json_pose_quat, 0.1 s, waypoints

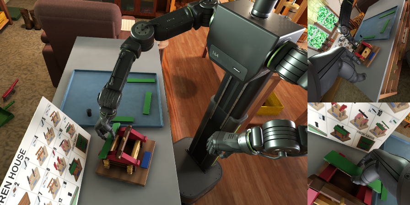R 622 -71 126, -21 47 -86, 60 -63 -49, 18, tips 12 18 104, 13 59 106, 5 38 52, -8 35 47, -18 35 43. L 408 256 326, 4 1 -100, -42 91 -1, 17, tips 12 -18 104, 12 -60 105, 6 -36 62, -8 -34 55, -18 -33 50. Base. Camera 793 385 861, -44 -53 -72, -83 55 11
{"right": {"position": [0.622, -0.071, 0.126], "rotation": [0.267, -0.902, -0.338, 0.018], "gripper": 0.018, "thumb": [0.012, 0.018, 0.104], "index": [0.013, 0.059, 0.106], "middle": [0.005, 0.038, 0.052], "ring": [-0.008, 0.035, 0.047], "little": [-0.018, 0.035, 0.043]}, "left": {"position": [0.408, 0.256, 0.326], "rotation": [0.019, -0.213, 0.977, 0.001], "gripper": 0.017, "thumb": [0.012, -0.018, 0.104], "index": [0.012, -0.060, 0.105], "middle": [0.006, -0.036, 0.062], "ring": [-0.008, -0.034, 0.055], "little": [-0.018, -0.033, 0.050]}, "base": [0.000, 0.000, 0.000]}

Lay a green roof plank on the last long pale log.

{"right": {"position": [0.622, -0.071, 0.120], "rotation": [0.267, -0.901, -0.342, 0.017], "gripper": 0.002, "thumb": [0.013, 0.023, 0.104], "index": [0.013, 0.054, 0.105], "middle": [0.005, 0.037, 0.054], "ring": [-0.008, 0.036, 0.047], "little": [-0.018, 0.034, 0.044]}, "left": {"rotation": [0.017, -0.220, 0.975, 0.002], "gripper": 0.016, "index": [0.012, -0.061, 0.105], "ring": [-0.009, -0.034, 0.055]}, "base": [-0.001, 0.000, -0.001]}
